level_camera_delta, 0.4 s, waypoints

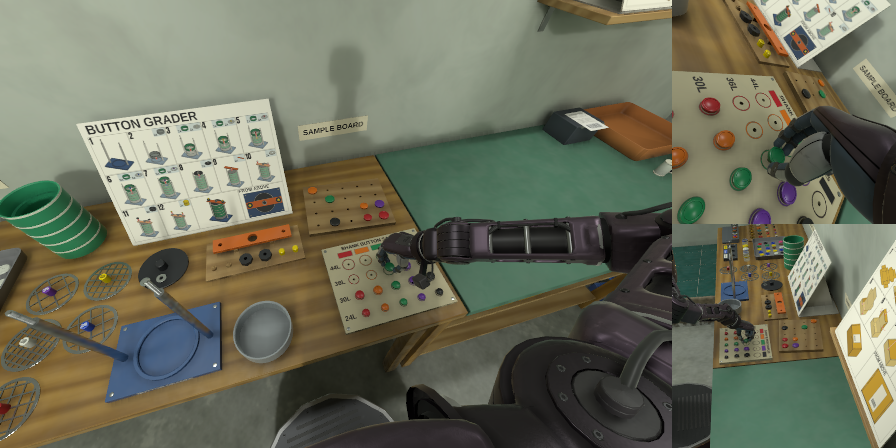R 127 550 321, 0 100 0, -70 0 71, 17, tips 13 25 105, 20 55 105, 5 54 105, -9 35 48, -18 35 43. Base. Head -20 51. Camera 583, 0 78 63, 100 0 0

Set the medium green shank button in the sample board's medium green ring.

R500510500500500500485t501509498i499495499m500497499r500500500l500500500 E501500
